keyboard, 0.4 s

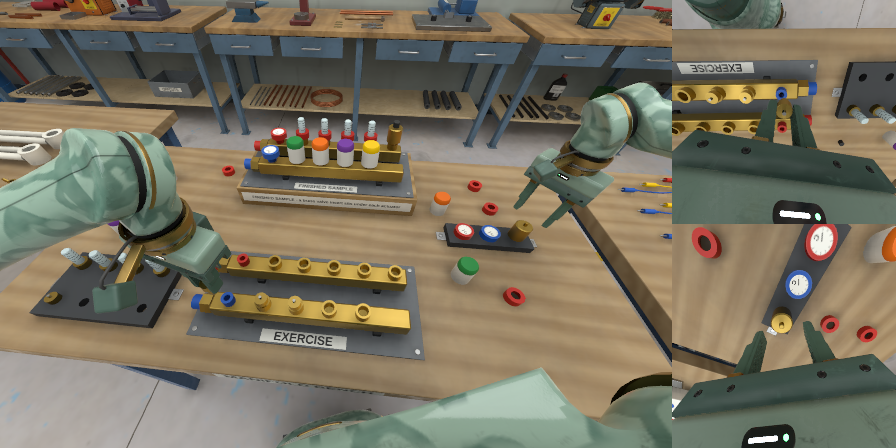R 422 398 368, -1 100 0, -56 0 83, 52. L -200 357 185, -2 100 1, -94 -2 33, 20. Base. Head -14 50. Camera 1381, 0 77 64, 100 0 0

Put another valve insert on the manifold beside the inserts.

L> d96 f1 s6 e1 x20
